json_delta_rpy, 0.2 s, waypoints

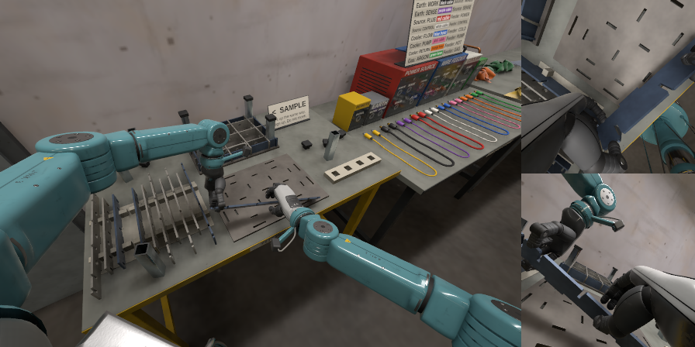R 520 136 84, 34 50 -80, 73 40 56, 22, tips 15 28 124, 21 65 125, 4 65 125. L 424 261 96, -75 -42 -51, -30 -48 83, 20, tips 18 -23 106, 19 -71 107, 6 -45 62. Base. Head 20 44. Camera 119 28 606, 68 24 -70, 33 -94 0

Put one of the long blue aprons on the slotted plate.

{"right": {"position": {"x": 2.1, "y": 2.7, "z": -4.8}, "rotation": {"roll": 0.0, "pitch": -0.1, "yaw": -0.1}, "thumb": {"thumb_x": 0.0, "thumb_y": -0.2, "thumb_z": 0.0}, "index": {"index_x": 0.0, "index_y": 0.3, "index_z": 0.0}, "middle": {"middle_x": 0.0, "middle_y": -0.5, "middle_z": 0.2}}, "left": {"position": {"x": 0.1, "y": -0.3, "z": 0.7}, "rotation": {"roll": 0.0, "pitch": -0.1, "yaw": 0.0}, "grip": 0.05, "thumb": {"thumb_x": 1.2, "thumb_y": -21.7, "thumb_z": -9.0}, "index": {"index_x": 1.8, "index_y": 21.7, "index_z": -10.4}, "middle": {"middle_x": 0.0, "middle_y": 0.0, "middle_z": -0.1}}, "base": {"forward": -0.1, "left": -0.1, "turn_left": 0.0}, "head": {"pan": 0.1, "tilt": 0.0}}
